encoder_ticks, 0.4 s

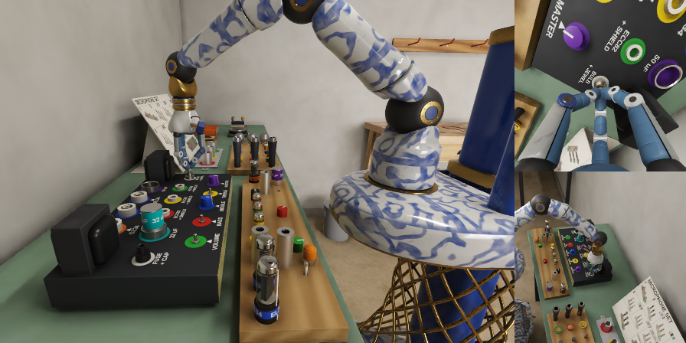R joints -5 46 -30 80 24 61 -34, 590 -129 103, 0 -1 -100, 100 8 0, 0, tips 0 -6 146, 6 4 146, -6 4 147. Torso joints 555. Base. Camera 435 577 318, -5 -95 -32, -100 5 1
1988,2567,1701,2953,2321,2745,1663,0,0,-6,146,6,4,146,-6,4,147,555,0,0,2048

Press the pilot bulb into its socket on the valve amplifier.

1990,2576,1705,2953,2322,2741,1663,0,0,-3,145,2,1,144,-2,1,144,554,0,0,2048
